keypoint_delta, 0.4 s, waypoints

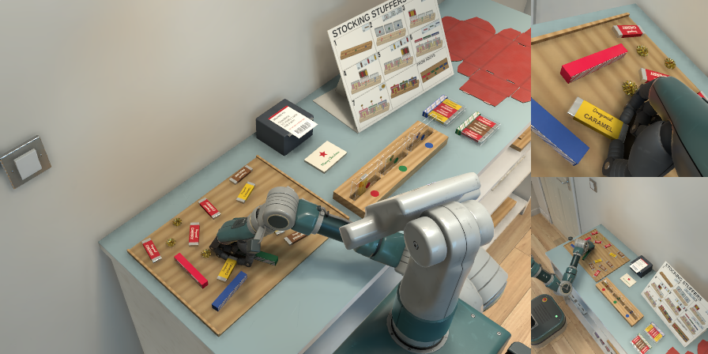R -96 1148 814, -5 99 -13, -93 0 38, 10, tips 17 29 106, 18 64 107, 6 43 74, -10 40 66, -22 39 59. Base. Camera 1149, -1 73 69, 100 2 0

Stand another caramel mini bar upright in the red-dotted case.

R500490500491500505510500497t500508498i501491497m500500495r500500495l501501497 B500500500
